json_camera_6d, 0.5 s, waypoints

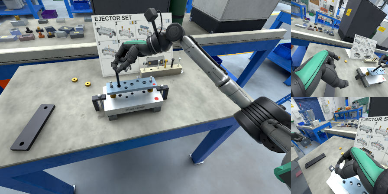R -100 -104 473, -62 77 15, -61 -59 53, 4, tips 16 33 124, 16 58 125, 7 45 63, -10 42 56, -22 42 51. L -442 -41 354, 77 19 61, 33 70 -64, 54, tips 15 0 124, 15 -93 126, 6 -44 74, -10 -40 66, -22 -39 60. Base. Head -15 39. Camera 479, 4 -68 -73
{"right": {"position": [-0.100, -0.104, 0.473], "rotation": [-0.498, -0.237, -0.834, -0.605, -0.594, 0.530], "gripper": 0.004, "thumb": [0.016, 0.033, 0.124], "index": [0.016, 0.058, 0.125], "middle": [0.007, 0.045, 0.063], "ring": [-0.010, 0.042, 0.056], "little": [-0.022, 0.042, 0.051]}, "left": {"position": [-0.442, -0.041, 0.354], "rotation": [0.542, -0.692, -0.478, 0.330, 0.698, -0.636], "gripper": 0.054, "thumb": [0.015, 0.000, 0.124], "index": [0.015, -0.093, 0.126], "middle": [0.006, -0.044, 0.074], "ring": [-0.010, -0.040, 0.066], "little": [-0.022, -0.039, 0.060]}, "base": [0.000, 0.000, 0.000], "head": [-0.261, 0.682]}

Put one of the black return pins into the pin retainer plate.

{"right": {"position": [-0.100, -0.102, 0.476], "rotation": [-0.498, -0.237, -0.834, -0.605, -0.595, 0.530], "gripper": 0.000, "thumb": [0.018, 0.049, 0.119], "index": [0.019, 0.042, 0.119], "middle": [0.007, 0.045, 0.063], "ring": [-0.011, 0.042, 0.056], "little": [-0.022, 0.042, 0.050]}, "left": {"position": [-0.442, -0.041, 0.354], "rotation": [0.541, -0.692, -0.478, 0.330, 0.698, -0.636], "gripper": 0.054, "thumb": [0.016, 0.000, 0.124], "index": [0.015, -0.093, 0.126], "middle": [0.006, -0.044, 0.074], "ring": [-0.010, -0.040, 0.066], "little": [-0.021, -0.039, 0.060]}, "base": [0.000, 0.000, 0.000], "head": [-0.261, 0.680]}
